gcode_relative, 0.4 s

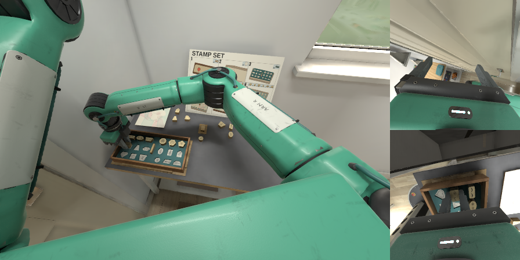R 503 204 39, 0 0 -100, 93 -37 0, 20. L 238 297 767, -39 76 -53, 68 -15 -72, 110. Base. Head -12 52. Camera 129 -15 547, 60 -13 -79, -21 -98 0

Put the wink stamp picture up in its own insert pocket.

T1 G91 G1 X-0.5 Y-0.2 Z-4.3 A0.0 B0.0 C0.0 S14.2
